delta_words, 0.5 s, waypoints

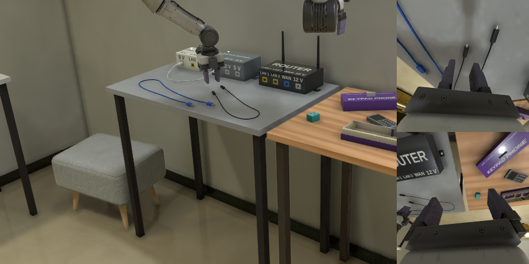R 420 473 1879, 0 100 0, 73 0 -68, 94. L -3 670 2026, 0 100 0, 97 0 25, 32. Base. Camera 741, -3 40 91, 100 8 0

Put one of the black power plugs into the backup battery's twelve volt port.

L right 4 down 57 away 1 tipaway 0 close 32 B500500500
